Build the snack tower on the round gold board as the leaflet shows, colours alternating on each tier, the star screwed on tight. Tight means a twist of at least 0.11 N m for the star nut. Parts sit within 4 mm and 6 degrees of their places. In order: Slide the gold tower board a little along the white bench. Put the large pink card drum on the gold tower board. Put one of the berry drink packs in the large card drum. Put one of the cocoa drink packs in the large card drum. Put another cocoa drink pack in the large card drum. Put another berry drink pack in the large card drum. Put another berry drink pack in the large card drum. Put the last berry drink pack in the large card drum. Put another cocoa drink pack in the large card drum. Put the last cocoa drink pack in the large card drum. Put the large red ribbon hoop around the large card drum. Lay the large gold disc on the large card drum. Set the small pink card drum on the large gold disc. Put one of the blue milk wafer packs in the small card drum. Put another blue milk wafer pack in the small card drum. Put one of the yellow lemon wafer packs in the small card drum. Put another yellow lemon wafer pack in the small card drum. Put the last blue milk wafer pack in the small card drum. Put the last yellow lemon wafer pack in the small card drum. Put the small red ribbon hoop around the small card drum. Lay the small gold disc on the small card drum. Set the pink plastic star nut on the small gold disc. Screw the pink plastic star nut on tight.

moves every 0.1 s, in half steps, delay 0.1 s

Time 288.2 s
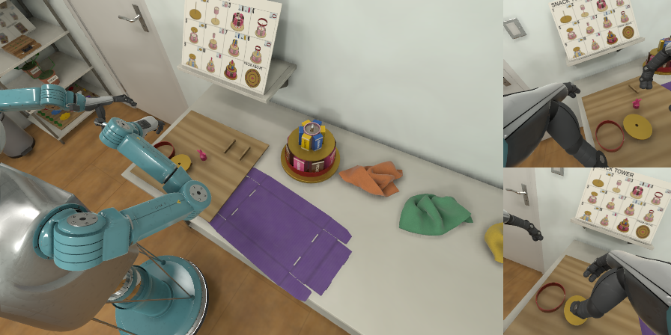C556 R383683417466591525564503577054t515513624i521581625m504582625e432679346 L352683439536590477451498413096t516536607i522370607m504370608e251636420

B499506501
hold
hold
hold
hold
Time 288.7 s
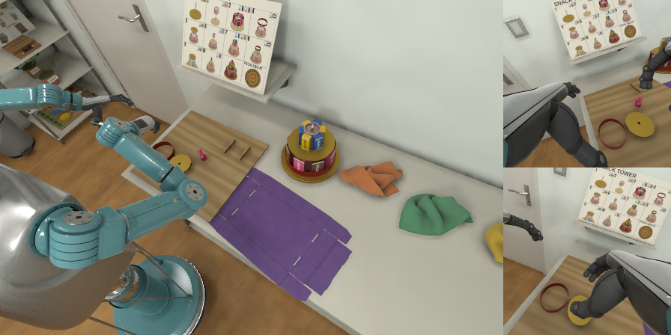C556 R381683418466590525564503577054t515513624i521581625m504582625e429679348 L350683439536591477451498413096t516536607i522370607m504370608e247636421

hold
hold
hold
hold
R502528510 L504528508t500497503i500505504m500504503
R503560521 L507560519t500491508i500511509m500509508
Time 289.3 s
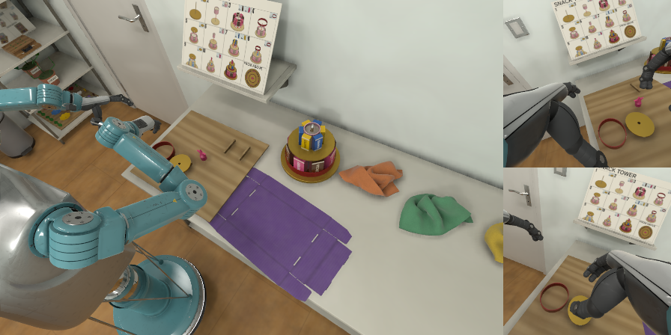C556 R380684418466590525564503577054t515513624i521581625m504582625e429679348 L350684439536591478451498413096t516536607i522370608m504370608e247636421

R506586531 L511586527t500488509i500513510m500512510
R508600538 L513600531t500490507i500513509m500512509
R507608539e491524477 L513608534t500493504i500513508m500512508e532546506
R507608539501500498500e487520484 L513610534t500496503i500513507m500512507e536544504
R508604538e482518490 L514606533t500496502i500513505m500512505
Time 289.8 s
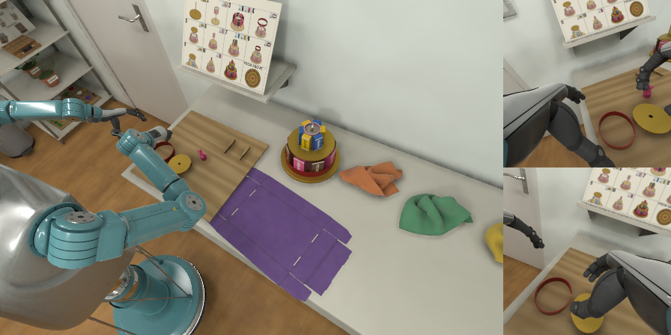C556 R382708427466591525564503577054t515513624i521581625m504582625e427686341 L353708447536591477451497413096t516522617i521389622m504387622e253646422

R506598534e479518493 L513598529500500500500t500496503i500512503m500512503
R503576521e483514496 L507576519t500493504i500509501m500511501
R500552510 L504550511501500498500t500492504i500510500m500512500
R499526504 L500526503t500490504i500511500m500511500
Lt500488503i500511500m500512500
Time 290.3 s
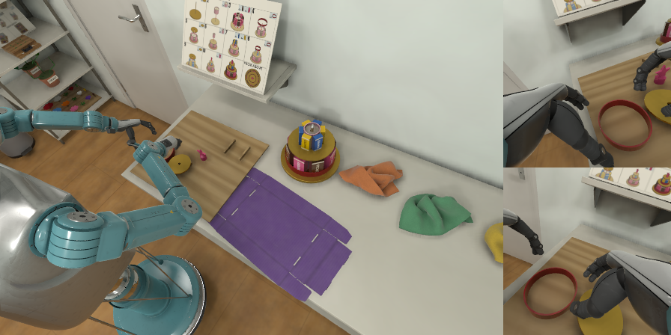C556 R383729433466591525564503577054t515513624i521581625m504582625e423690340 L355729452536590476450497413092t515513623i521408626m504406625e261656422

Lt500490501i500504500m500511500
Lt500490500i500504500m500505500
Lt500490500i500504500m500504500
Lt500489500
Lt500499500i500501500m500501500
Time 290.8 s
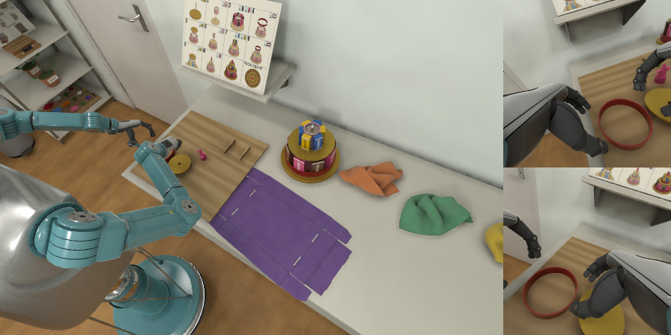C556 R383729433466591525564502577054t515513624i521581625m504582625e422690339 L355729452536590477450498413064t515497625i521418626m504418625e261657422

Lt500497500i500504500m500502500
Li500501500m500501500
Lt500496500i500499500m500500499
R500502500 L500504500t500496500i500498500m500499500
R497516500 L504516498t500496500
R496530502 L508530494t500498500i500502500m500501500
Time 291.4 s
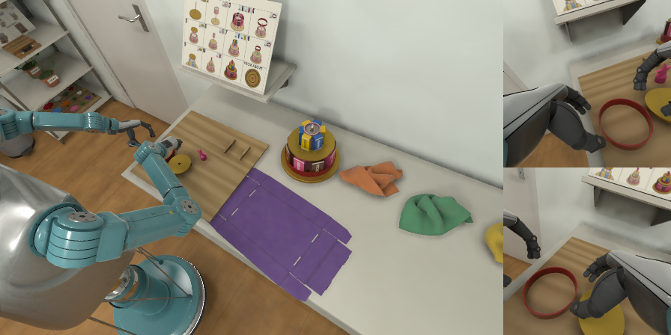C556 R383729433466591525564502577054t515513624i521581625m504582625e422690339 L355730452536590477450498413057t515490625i521419626m504419625e261657422

R496536502 L507536495t500495500i500505500m500503500
R497534503500502500500 L504536498t500499500i500500499m499500500
R496532502 L504532498i500498500m500499500
R496528502 L503526497502500501500
R493516505 L507516495
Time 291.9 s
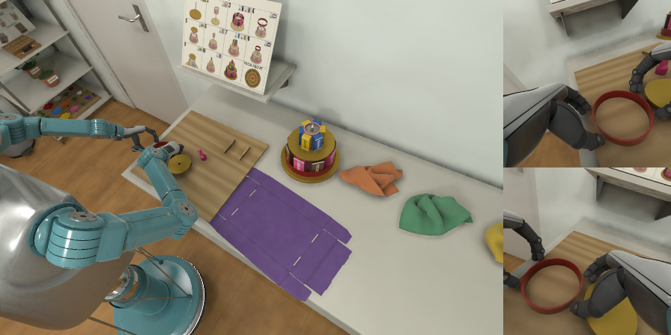C556 R382738434467591525565503576054t515513624i521581625m504582625e419692339 L357739451536590477450497413054t516487625i521419625m504419625e265663421

R491504508 L512506492
R487502510 L513502490
R488502508m500500501 L510502490
R489502507 L510502490
Ri500499501 L509502492
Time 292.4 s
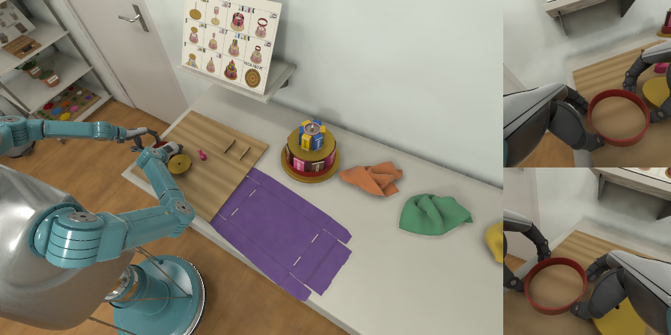C556 R380740435467591525565502576054t513512624i521582625m504581625e416692340 L359740450535591478451498413055t513488625i520418626m504419625e266665420

Rt503500501
Rt504500501 Li501502500m500499501
R493500502t505501501i501499500 L508500494t503499500
R493490502m500502501 L508490494t504499500
R493474502t506501501i502498500e508490509 L508474494i502502500
R493446502m500501500 L508448491498502499500t505499500
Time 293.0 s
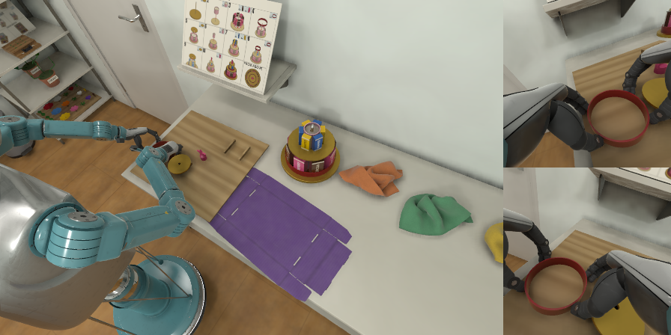C556 R380738435467591525565502576055t513512625i520582626m504582626e416692340 L359738450535591478451498413055t513488624i520418625m504418626e266665420

R494426501t506501500m500499499 L509428489
R501412498502494501500t503503500i501498500m500498499 L514414483498496499500e487460513
R506406492502488501500t502508499i500495499m500496499 L519406474498492499500t506499500i502503500e490462512
R510402490499486502500t503513498i500492499m500495499 L521402468498490499500e494466511
R510400488499486502500t504510499i500493499m500497499 L521402468498490499500t506499500e498466512
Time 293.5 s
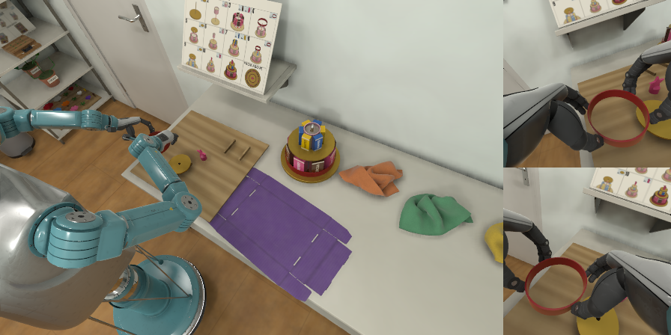C556 R382718433466591524562502579052t512513624i520582625m504579625e423688342 L360718447536591480455498411055t514488624i521418625m504418626e262656422

R510400488502486501500t505505500i501495500m500499500 L521402468498490499500
R510402488502486501500t505502500i501496500m500502500 L521402468498490499500
R510402488500486503500t505500500i501496500e531458516 L520404467498492499500i501503500m500500499
R509408489500486503500i501497500e528456516 L518410468497492500500
R505428491500488500500t505500501m500501501 L518428476499494502500t506498500
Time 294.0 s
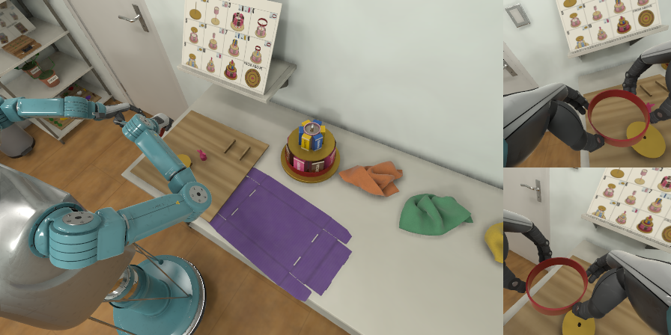C556 R387693430463591520553503585053t511513624i520583625m504579624e432679345 L364693441538591484465498406055t515488624i521418625m504418625e262647425

R501450493500492500500i501498501m500501501 L515450482500496500500
R497468497i501499500 L511468486i501503500
R494482498502496501500t505500500m500501500 L509482489498500499500
L508492491
Rt505499500
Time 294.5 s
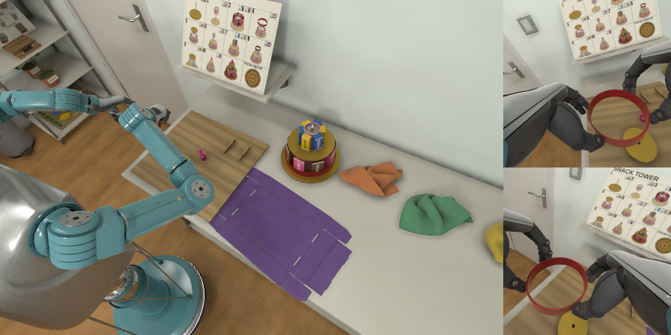C556 R389683428463591518549502587054t511513624i519583625m504580625e436673347 L365683438538591485469497405055t515488624i521418625m504418625e265642427

Li500504499
L507498495i500504500
Rt505500501
R493498502 Lt506497500
Rt505501501i502498501 Lt506496501i501503500
Rt506503500i502497500m500499500 B502495498
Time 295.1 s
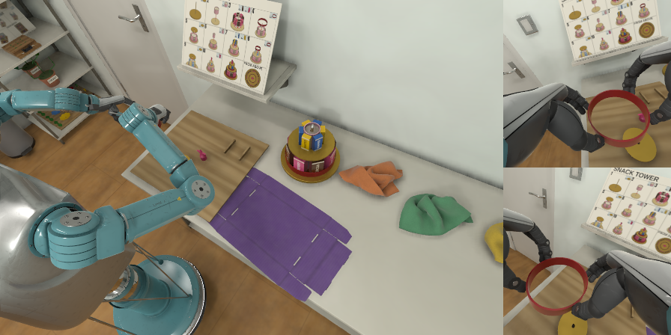C556 R389683428463591518549503587055t511512624i519583625m504581625e436673347 L365683438538591485469497405055t515489624i521419625m504418625e265642427

Rt506504500i502495500 B506487494
Rt506505500i501495500m500498500 B509478490
Rt506503500i501496500m500499500 B513470486
Rt506501500i501497500 Li502503500 B516462483
Rm500501500 B519455480
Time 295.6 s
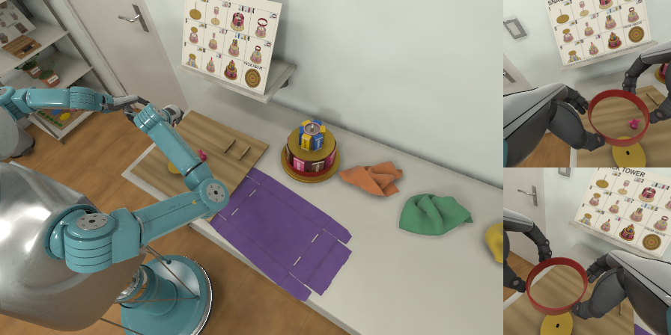C556 R405683425464591520552502585053t511513624i520583625m504579625e446673343 L381683437538591484466497406055t515488625i521419625m504418625e278642428

Rt505500500i501498500 B521449477
Lt506496499i501504500 B523445474
B524442473
Rt504500501 B524439472
Ri501499500 B525438472
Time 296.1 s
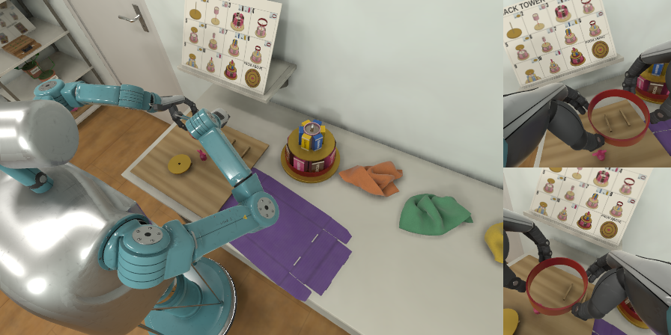C556 R443683417465591523559502581054t511512624i519583625m504580625e480673331 L421683430536591480458497409055t515488624i521418625m504418625e320642430

Rm500501500 B525440472
Rt505501500i502498500 Lt506496500 B524442473
Rt505503500i502497500m500499500 B522445475
Rt505504500i502496500 B521449477
Ri501496500 B519455479
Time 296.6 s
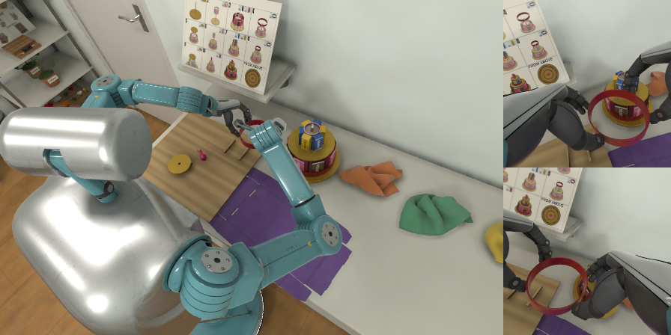C556 R493683400468591526568503573054t511512624i520583625m504580625e517673312 L473683416534591476448497415055t515488624i521418625m504418625e369642428

Rt505502500 B516462482
Rt505501500i501497500m500501500 B513469486
Rt505500500i501498500 B510477490
B506486494
Li501505500
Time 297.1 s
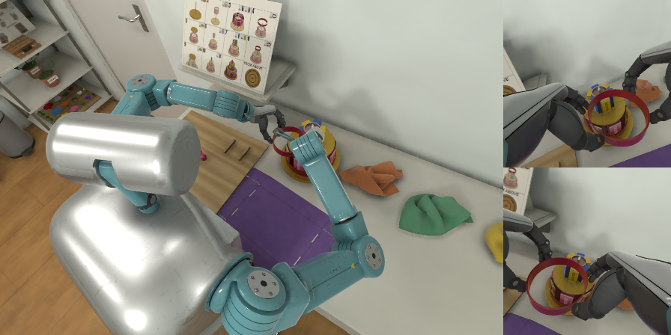C556 R518683389469591528572503569055t511512624i519583625m504580625e538673299 L498683406532591475443497418055t515488624i521418625m504418625e398642424

Rt504500501 Lt506496501
hold
Li500505500
Rt505501500
Rt506503500i502497500m500499500
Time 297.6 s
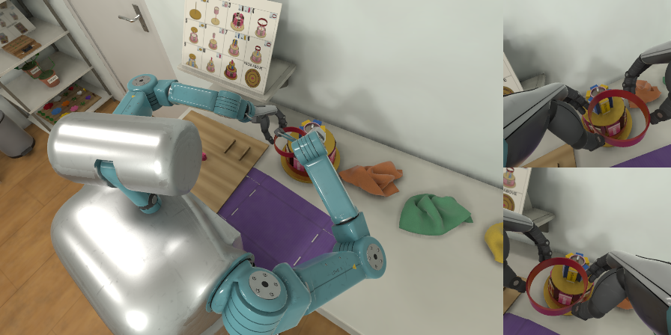C556 R518683389470591528572503569055t511512624i519583625m504580625e539673298 L498683406532591474443497418055t515488625i521419625m504418625e399642424

Lt506495500i501504500
hold
Rt505501501
Rm500501500
Rt505500501i501498501
R500498513t505500500i501498500 L513500503t505495499
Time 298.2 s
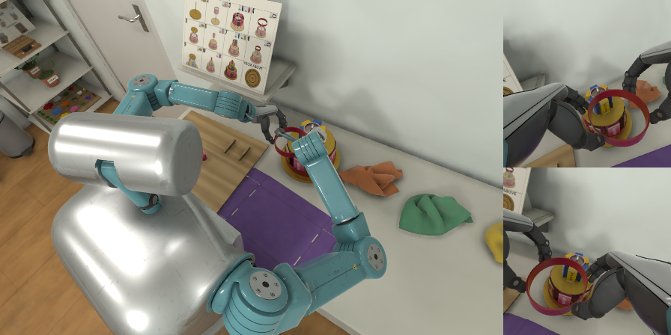C556 R518683389470591528572503569054t511512624i520583625m504579625e539673298 L498683406532591474443497418055t515488625i521419625m504418625e399642424

R516500531 L529500519
R533500551t506503500i501496500m500499500 L546502538
R549502566499498502500 L561502555
R555500574 L569502565497502497500
R557500578t505502500i501497500 L572502567e556494489
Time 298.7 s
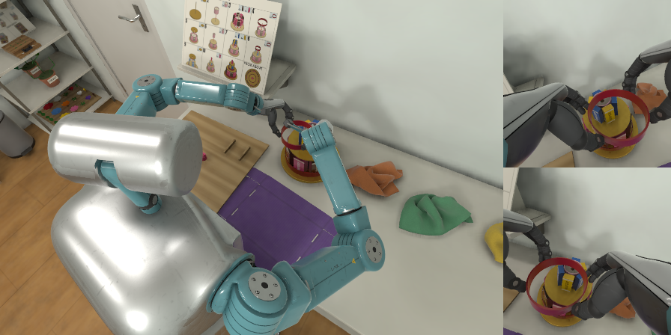C556 R526683398469591527572504569054t512512624i520583625m504580625e538670303 L506683415532591474443497418055t515488624i521418625m504418625e404642423

R549512572t505501500i501498500m500501500 L564512561
R540530559 L553530546i502505500
R522542539t504500501 L535542527
R506540521 L519540508
R495528509 L510528498i501505500
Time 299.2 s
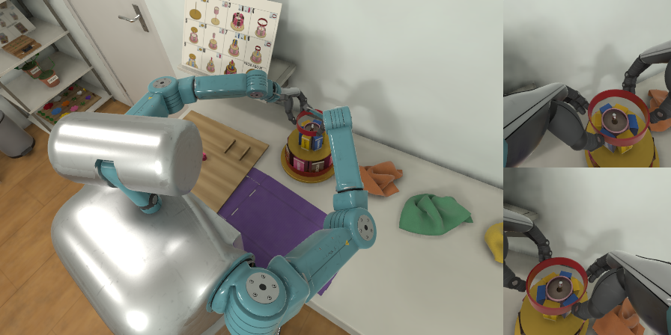C556 R539689413469591526572504570055t512512624i519583625m504580625e535665313 L519689430532591473442496418055t516488624i521418626m504418625e416644420

Rt505503500i501497500m500499500 L506514492
R491502505t505507500i501494500m500498500
Rt505509500i501493500
Rt505506500i501495500 Lt505496500
Rt505503500i501496500
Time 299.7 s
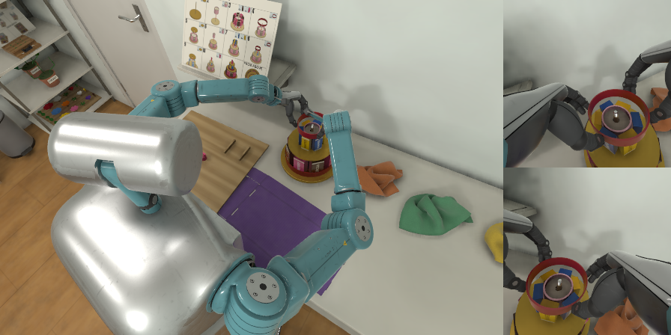C556 R539693414469591527572504569052t512513624i519583625m504578625e534666313 L520693431533591473442497418055t516487624i522418626m504418625e416646420

Rt505501500i502497500m500501500
Li500506499
Rt505501500i501498500
R491504505t504500500m500501500 L506502492t504496501
R491512505 L504512493
R489522504i501499500m500501500 L504522493i501505500
R490526502 L504526493t505495500
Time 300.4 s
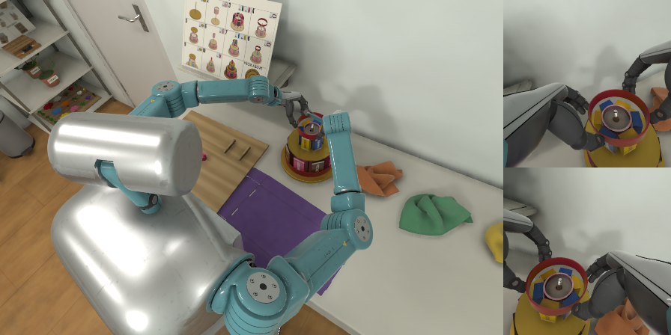C556 R539694414469591527572503569055t511511624i520583625m504580625e534667312 L520695431533591473442497418055t515488625i521419625m504418625e416647419

R492536504t505502500i501498500 L506536492
R493552505t505503500i501497500 L506550492
R493558505m500499500 L506558492i501505500e508524491
R492556504e490516497 L506556492t504495499e508522491
R492544504t505501501 L506544492e508520491
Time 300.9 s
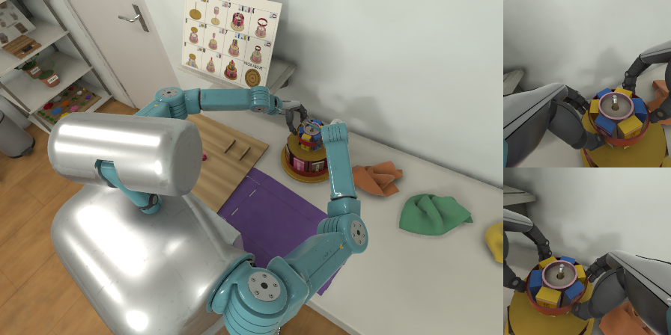C556 R539706414469591527572504570054t512512624i520583625m504580625e531671311 L519706431532591473442496418055t516488625i521419625m504418625e417652418

R492528504i501498500m500501500 L506528492e506514492
R491514505 L505514494t504495500
Rt504501500
Rt504502500i501497500 L505502491
Rt505503500i501496500m500499500
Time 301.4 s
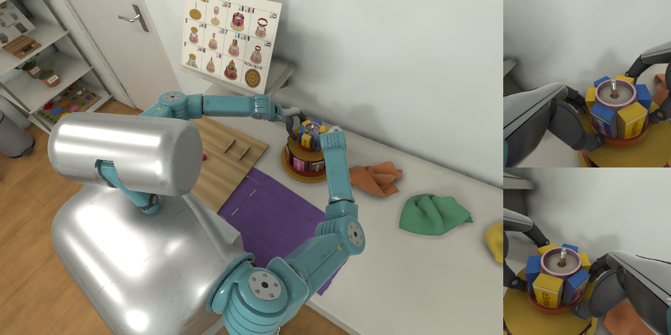C556 R539713414469591527572504570055t512512624i520583625m504580625e530673311 L519713431533591473442497418055t515488624i521419625m504418625e417655417

Rt505504500
hold
Rt505502500i501497500 L506498492
R492498504501500498500t504501500i501498500 Lt504495500
Rm500501500 L506498489500500497500
R490498502503498500500t504500500 L505498488501500496500i500505500
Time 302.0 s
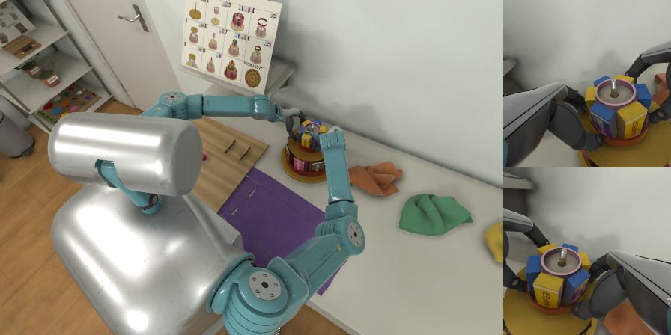C556 R539713414470592527572503569054t512512624i520583625m504580625e530673311 L519713431533591473442497418055t515488624i521419625m504418625e417655417

R490498502504498498500i501498500
L505500491500502497500
R492498504t505502501
Rm500499500
Rt505503501i501497501
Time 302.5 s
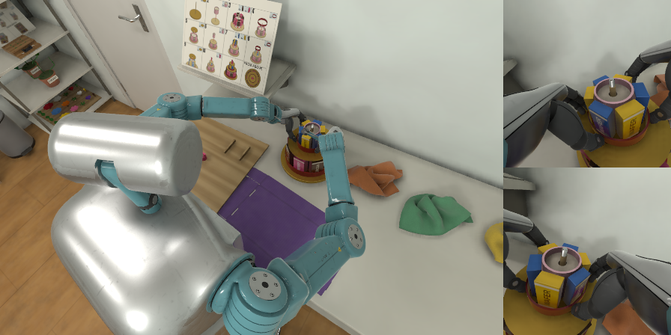C556 R539713414471592528572501569055t512512624i520583625m504580625e530674310 L519713430534590474442499418055t515488624i521418625m504418625e416656417

Rt505503500i501497500
Li501506500
Rt505503500i501496500
Rt505502500i501497500
R492498504t505501500 L505496491
R492498504500498503500i501498500m500501500 L505496491500502500500i502506500
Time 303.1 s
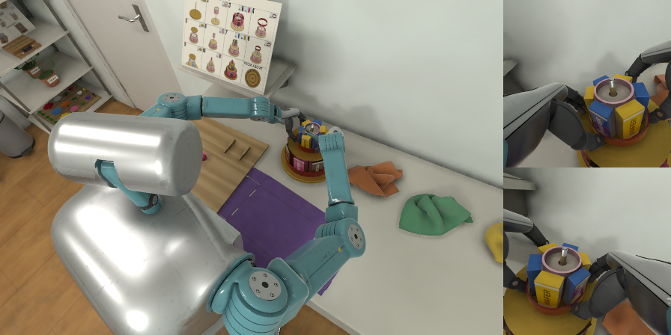C556 R539713413471592528572501570054t512512624i520583625m504580625e530674310 L519713430534590474442499418054t515488624i521419626m504418625e416656417

Rt504501500
hold
R492498506 L508498494
R494498508t504502501 L509498495
R494500508t504503501i501497500m500499500 L508498496
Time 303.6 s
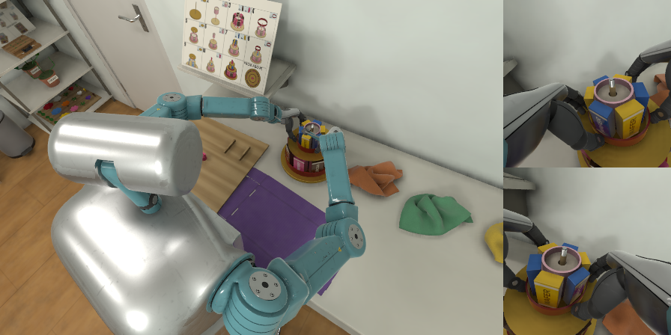C556 R539713413470591528572502570055t512511624i520583625m504580625e530674310 L519713430534591475442498418054t515488624i522419626m504418625e417656417

R494500508 L507500495i500506499
R492500506t504504500i501496500
L506502492
hold
Rt505502500i501497500
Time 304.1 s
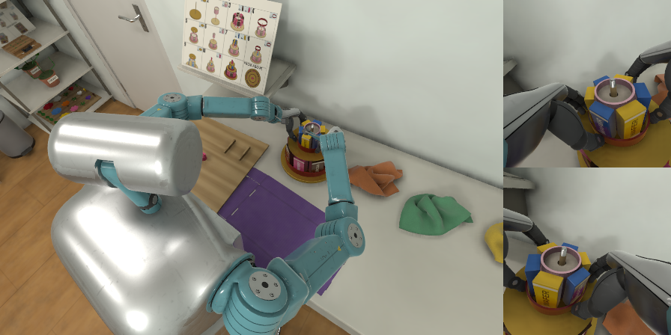C556 R539713414470591528572502570054t512512624i520583625m504580625e530674310 L519713431534591475442499418054t515488624i521419625m504418625e417656417

Rt505501500i501498500 Li501505500
Rt504501500m500501500
Rt504501500 Lm500500501
hold
R496498502t502500500i501499500 L501500496t504501501i501499501m500494501
R504498495t500501500i500500501m500499500 L492500504t504509501i501492501m500486500
R510488490t500499500i500501500m500501500 L487486510t504517500i501485500m499479499
R514470486t500498500i500502500m500502500 L483466514t503523497i500479498m499474498
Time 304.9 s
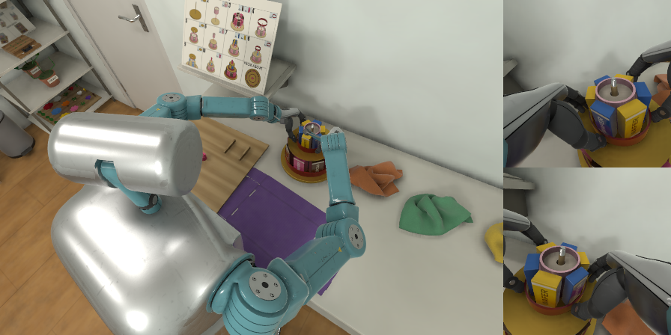C556 R540713413470591528571502570055t512512624i520583626m504580625e531674310 L518713431534590474442499419067t518493625i522414626m504410626e416656417

R517454473t501497500m500505500 L468460504502506501500t498520496i499480496m500481497
R516446449501498498500t502498500i501501500 L439478486505518504500t496515495i499485495m500489497
R517446426500494500500 L415498471506530505500m500497498e420480522
R519450412502492501500t502499500 L403510464506534508500m500500499
R521454406502492501500 L398516463506532508500t499501499
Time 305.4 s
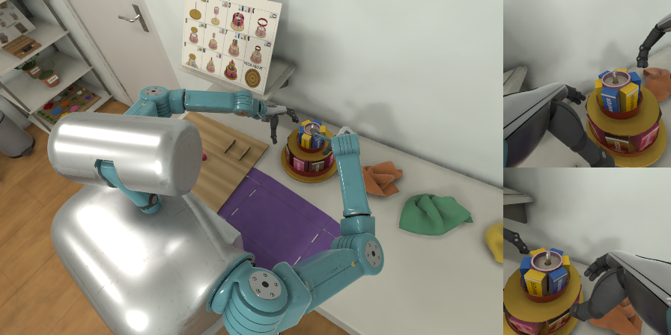C556 R544700401470591528570501572061t514509624i521585625m504585625e538673300 L503708428528592473430500428096t516518620i521389621m504387622e403652421

R519456404500492500500e541486412 L394520464505530507500
R519456404499492502500 L392518470505530504500
R519456404499492502500 L391520478506530505500
R519454404499492502500 L392520483509536505500
R519454404500492500500 L394520490512546502500
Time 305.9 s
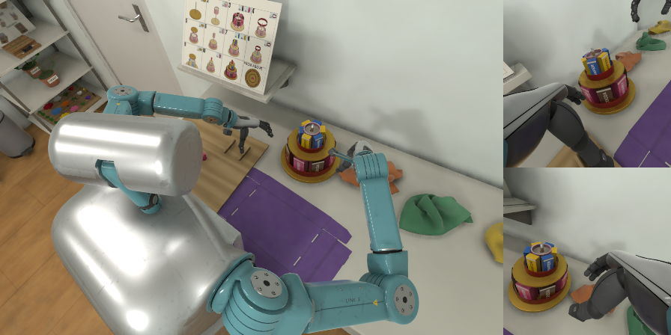C556 R550688375468591527565500576061t515509624i521585625m504585625e548669276 L475713421516595474413501450096t515518620i521388621m504388622e378648422

R519456404502492501500 L395518499513550500500
R519456404500492503500 L392518502513546500500
R517458410499494502500 L390518505513542500500
R514462423499494502500 L388520506511540499500
R513472443 L388520506511538499500
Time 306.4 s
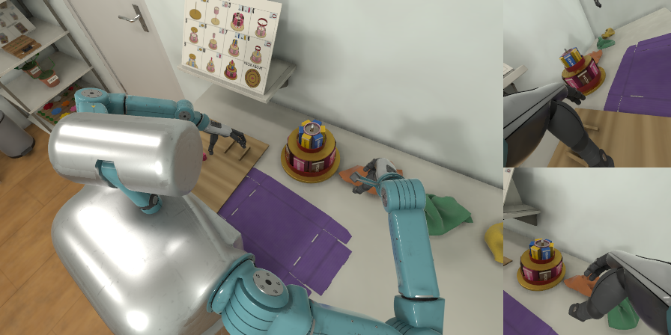C556 R554677351467591526560500580061t515509624i521585625m504585625e551660252 L446717420506598482401504489096t515518620i521388621m504388622e357642415

R509482464500496500500 L388520506510538500500
R504492483 L390520505510538500500
R502498494 L390520505511538499500
R501500498 L388518506513538500500
L388518506513540500500
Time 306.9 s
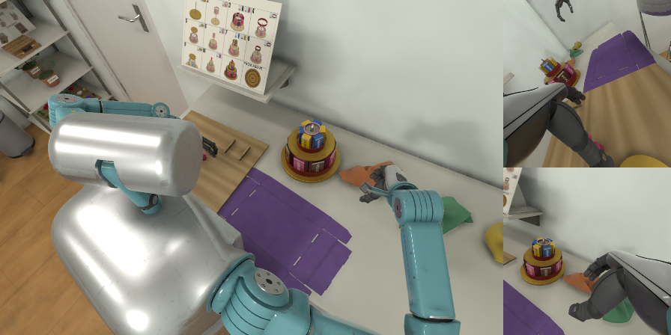C556 R556673344466591525558500581061t515509624i521585625m504585625e550654243 L416722422503599490403505524096t515518620i521388621m504388622e342637406

L395520504510538500500
L409522503510534500500
L433526502507524501500
L465534502
L489530501
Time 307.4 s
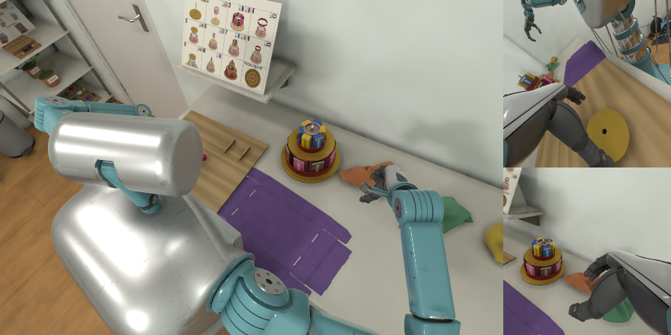C556 R556673344466591525558500581061t515509624i521585625m504585625e550654243 L393728423501600498413502550096t515518620i521388621m504388622e337634400

L499516502
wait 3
L500500500
hold
hold
L497510503501500498500
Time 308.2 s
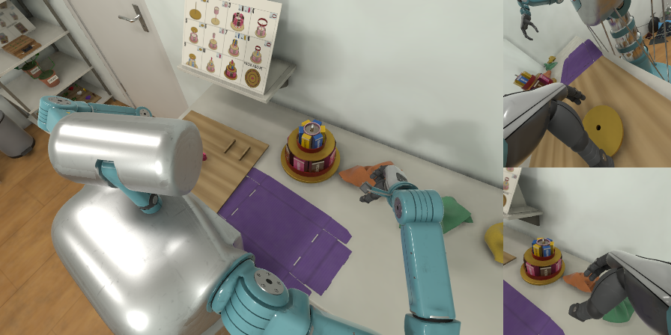C556 R556673344466591525558500581061t515509624i521585625m504585625e550654243 L392731423501600498413502550096t515518620i521388621m504388622e338635402

L495522506
L496528505501500498500
L499526502
L500522500
L500518500
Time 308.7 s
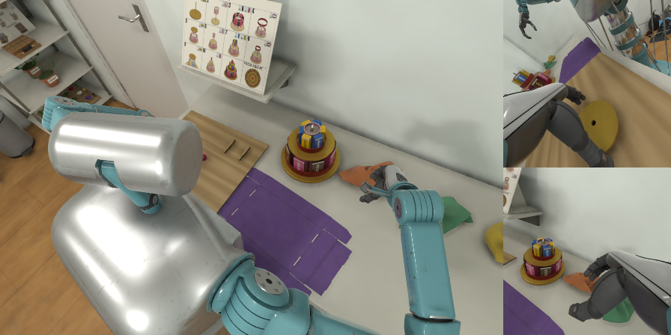C556 R556673344466591525558500581061t515509624i521585625m504585625e550654243 L392737424502600499413502550096t515518620i521388621m504388622e340637403

L499510502
L500504500
hold
hold
Lt500498502i500503502m500503502
Lt500496503i500505503m500505503
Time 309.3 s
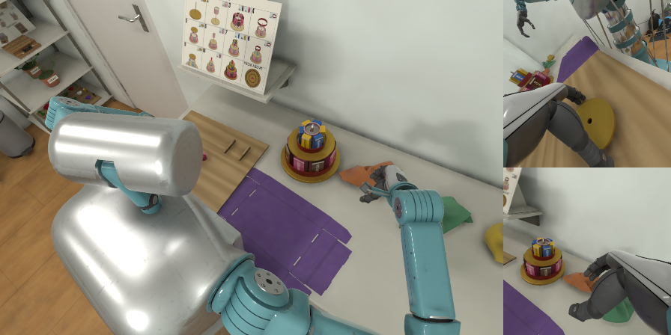C556 R556673344466591525558500581061t515509624i521585625m504585625e550654243 L392739424502600499413502550096t515518620i521388621m504388622e341639404

Lt500494503i500506503m500505503
Lt500492503i500507503m500506502
Lm500506501
Lt500496501i500504501m500505500
Lt500497501i500505501m500504500
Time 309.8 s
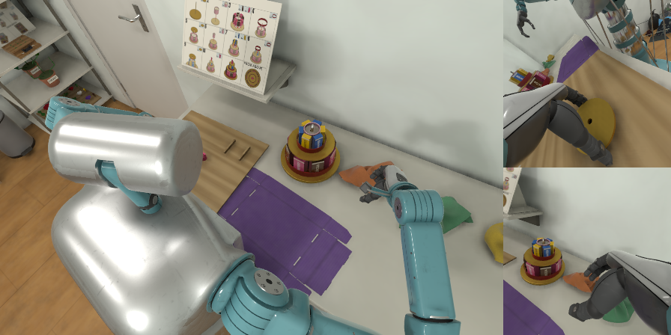C556 R556673344466591525558500581061t515509624i521585625m504585625e550654243 L392739424502600499413502550096t515511624i521396625m504395626e341639404

Li500499500m500504500
Lm500505500
Li500499500m500505500
Lt500497501i500504501m501500500
Lt500493502i500506502m500501500
Lt500488503i500508502m500502500
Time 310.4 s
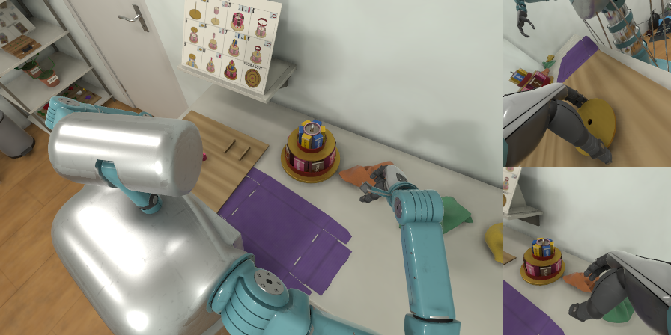C556 R556673344466591525558500581061t515509624i521585625m504585625e550654243 L392739424502600499413502550096t515509624i521398625m504401625e341639404

Lt500488503m500503501
L502496501m500504500
L503474500
L507448501501498498500
L528434500500494500500
L555430499500490500500
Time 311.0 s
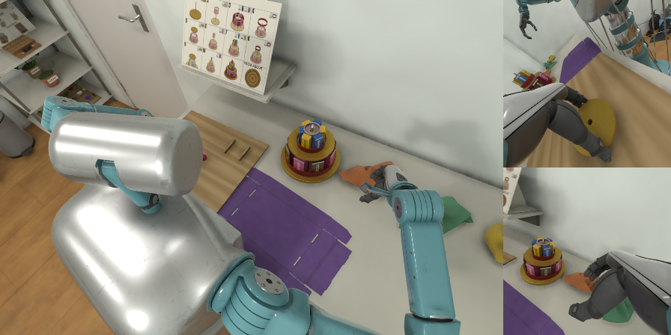C556 R556673344466591525558500581061t515509624i521585625m504585625e550654243 L392734424502600500413502549093t515508624i522399626m504401625e339636402

L579444498500484500500
L595458498500478500500
L603466497498476499500
L603466497498476499500
L605466496500478500500
